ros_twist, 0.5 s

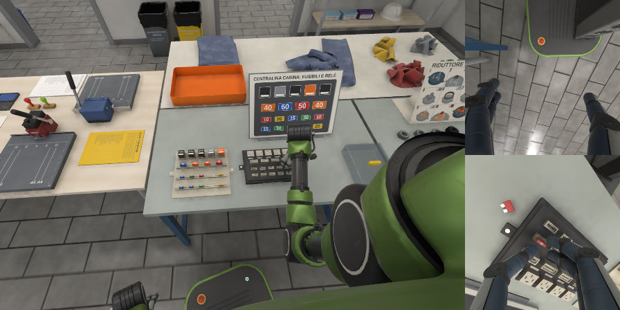R 471 -427 859, -5 15 -99, -47 87 16, 13, tips 0 -15 146, 12 14 146, -12 14 146. L 129 253 720, 4 2 -100, -99 11 -4, 126, tips 0 75 145, 12 -74 147, -12 -74 147. Base. Head -21 56. Camera 97 -25 1655, 52 -20 -83, -35 -94 0

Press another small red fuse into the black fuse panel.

right_twist: {linear: {x: 0.002, y: 0.000, z: 0.002}, angular: {x: 0.00, y: 0.00, z: 0.00}}
right_gripper: {position: 0.007}
right_thumb: {thumb_x: 0.000, thumb_y: 0.008, thumb_z: 0.000}
right_index: {index_x: 0.000, index_y: -0.005, index_z: 0.000}
right_middle: {middle_x: 0.000, middle_y: -0.007, middle_z: 0.000}
left_twist: {linear: {x: 0.000, y: 0.000, z: 0.000}, angular: {x: 0.00, y: 0.00, z: 0.00}}
left_gripper: {position: 0.126}
left_thumb: {thumb_x: 0.000, thumb_y: 0.000, thumb_z: 0.000}
left_index: {index_x: 0.000, index_y: 0.000, index_z: 0.000}
left_middle: {middle_x: 0.000, middle_y: 0.000, middle_z: 0.000}
cmd_vel: {linear: {x: 0.000, y: 0.000}, angular: {z: 0.000}}
head: {pan: 0.00, tilt: 0.00}
